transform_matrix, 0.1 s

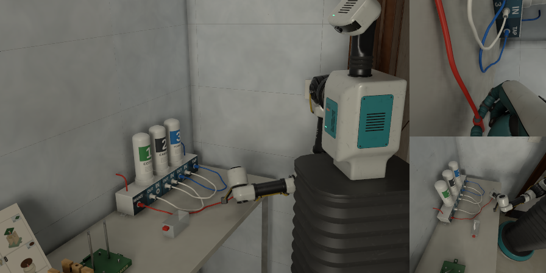R 247 -424 842, -63 -35 -70, 48 -87 0, 3, tips 17 34 106, 18 60 108, 7 44 63, -10 42 57, -22 42 51. Base. Camera 561 1136 1646, -9 -94 -33, -99 11 -4
matrix: 0.610 0.485 -0.627 0.247 0.334 -0.875 -0.351 -0.424 -0.719 0.005 -0.695 0.842; gripper: 0.003; thumb: 0.017 0.034 0.106; index: 0.018 0.060 0.108; middle: 0.007 0.044 0.063; ring: -0.010 0.042 0.057; little: -0.022 0.042 0.051
base: 0.000 0.000 0.000

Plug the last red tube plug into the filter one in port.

matrix: 0.542 0.500 -0.676 0.249 0.310 -0.866 -0.391 -0.425 -0.781 0.002 -0.625 0.892; gripper: 0.000; thumb: 0.018 0.040 0.103; index: 0.020 0.053 0.104; middle: 0.007 0.045 0.063; ring: -0.011 0.042 0.056
